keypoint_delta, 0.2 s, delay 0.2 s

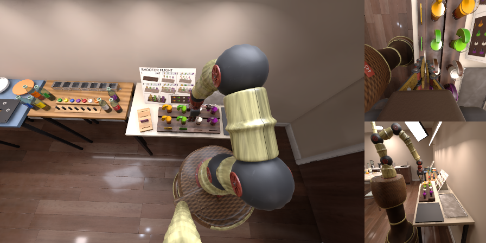R 63 862 438, -7 100 1, -1 -1 100, 2. Camera 1041, 0 90 44, 100 0 0

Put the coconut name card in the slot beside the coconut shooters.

R560571480503500503504500494
